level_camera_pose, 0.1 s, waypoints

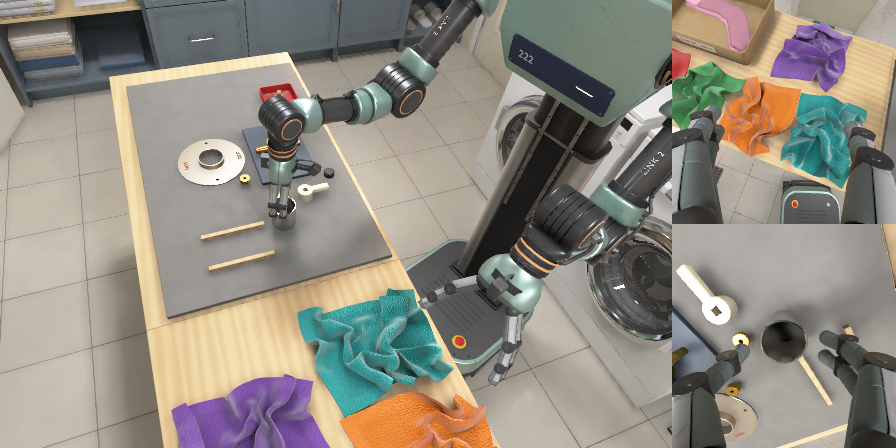R -61 839 739, 0 100 0, -13 0 -99, 75, tips 0 -46 146, 12 45 146, -12 46 147. L 241 664 325, -45 82 -36, -62 0 79, 126, tips 0 75 145, 12 -74 147, -12 -74 147. Base. Camera 933, 6 78 62, 100 -7 0
R485710435500600500487500401075t500500500i500500500m500500500 L560666331455582464438500579126t500500500i500500500m500500500 B500500500

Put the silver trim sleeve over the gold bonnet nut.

R485717435500600500488500401065t500503500i500492500m500492500
